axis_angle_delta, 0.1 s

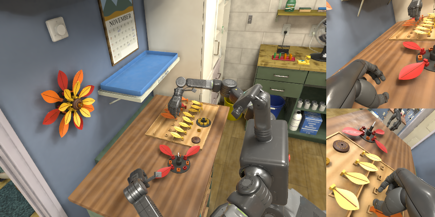R 589 -286 74, 0 1 -100, 7 100 1, 8, tips 15 30 125, 15 64 126, 6 43 74, -10 40 66, -21 39 59. L 533 248 63, -8 -37 -93, -78 60 -17, 26, tips 15 -26 124, 24 -68 126, 6 -67 125, -10 -40 66, -21 -39 60. Base. Camera 145 752 920, 38 -73 -57, -90 -42 -6

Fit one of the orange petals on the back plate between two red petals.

right position: 1.3 -2.2 -1.0; rotation: -0.11 0.04 0.99 4.5; gripper: 0.8; thumb: 0.0 0.0 0.0; index: 0.0 0.0 0.0; middle: 0.0 0.0 -0.1; ring: 0.0 0.0 0.0; little: 0.0 0.0 -0.1
left position: 0.0 0.0 0.0; rotation: -0.75 0.66 -0.03 0.1; gripper: 2.6; thumb: 0.0 0.0 0.0; index: 0.0 0.0 0.0; middle: 0.0 0.0 0.0; ring: 0.0 0.0 0.0; little: 0.0 0.0 0.0
base: 0.0 0.0 0.0
